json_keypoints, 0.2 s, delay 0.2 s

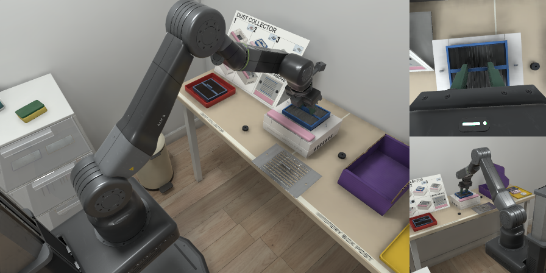R 774 -143 112, 44 -6 -90, -9 -100 2, 39. Camera 25 -478 765, 43 55 -72, 73 -68 -7
{"arm": {"points": [720.7, -135.7, 219.1, 776.1, -113.7, 110.9, 771.0, -172.4, 112.3]}}

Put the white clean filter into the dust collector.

{"arm": {"points": [723.9, -139.4, 213.2, 776.3, -120.0, 104.1, 772.0, -169.0, 104.4]}}
